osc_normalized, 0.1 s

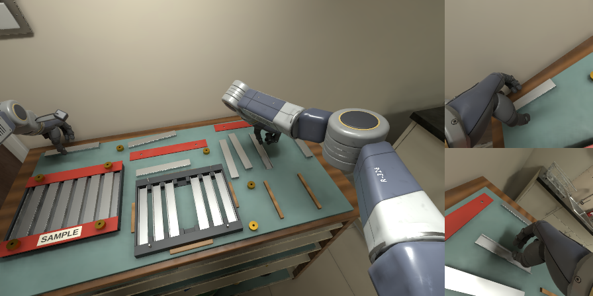R 648 -197 922, 0 -1 -100, 17 -99 1, 10, tips 14 34 124, 24 59 125, 7 60 125, -10 40 66, -21 39 59. L 687 494 921, -1 0 -100, -98 -18 1, 60, tips 15 -9 125, 24 -84 125, 6 -84 125, -10 -41 66, -22 -39 59. Base. Camera 115 -5 1456, 69 -6 -72, -8 -100 0

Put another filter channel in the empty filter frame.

[0.002, 0.000, -0.033, 0.000, 0.000, 0.000, 0.79, 0.000, 0.000, 0.000, 0.000, 0.000, 0.000, 0.000, 0.000, 0.000, 0.000, 0.000, 0.000, 0.000, 0.000, 0.000, 0.000, 0.000, 0.000, 0.000, 0.000, 0.000, -0.24, 0.000, 0.000, 0.000, 0.000, 0.000, 0.000, 0.000, 0.000, 0.000, 0.000, 0.000, 0.000, 0.000, 0.000, 0.000, 0.000, 0.000, 0.000]
